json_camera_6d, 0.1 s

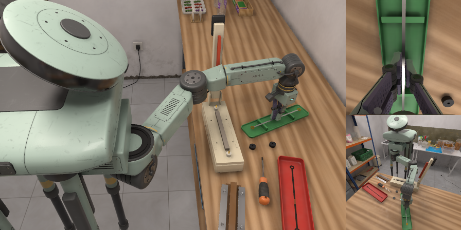R 431 4 1247, 2 73 68, 43 61 -66, 4. Base. Camera 889, -1 -73 -68
{"arm": {"position": [0.431, 0.004, 1.247], "rotation": [0.901, -0.307, 0.308, 0.435, 0.610, -0.663], "gripper": 0.004}, "base": [0.000, 0.000, 0.000]}

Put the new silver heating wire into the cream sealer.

{"arm": {"position": [0.431, -0.011, 1.234], "rotation": [0.900, -0.307, 0.308, 0.435, 0.610, -0.663], "gripper": 0.000}, "base": [0.000, 0.000, 0.000]}
